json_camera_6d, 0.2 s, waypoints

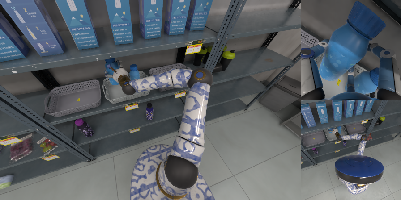R -226 -202 754, -48 -56 68, 87 -38 30, 87, tips 0 -62 146, 36 24 146, -43 24 146. Base. Camera 1014, 0 -66 -75
{"arm": {"position": [-0.226, -0.202, 0.754], "rotation": [-0.087, -0.735, -0.672, 0.874, -0.380, 0.303], "gripper": 0.087, "thumb": [0.000, -0.062, 0.146], "index": [0.036, 0.024, 0.146], "middle": [-0.043, 0.024, 0.146]}, "base": [0.000, 0.000, 0.000]}

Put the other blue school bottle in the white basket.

{"arm": {"position": [-0.228, -0.196, 0.763], "rotation": [-0.086, -0.735, -0.672, 0.874, -0.380, 0.303], "gripper": 0.072, "thumb": [0.001, -0.041, 0.145], "index": [0.025, 0.005, 0.142], "middle": [-0.040, 0.017, 0.146]}, "base": [0.000, 0.000, 0.000]}
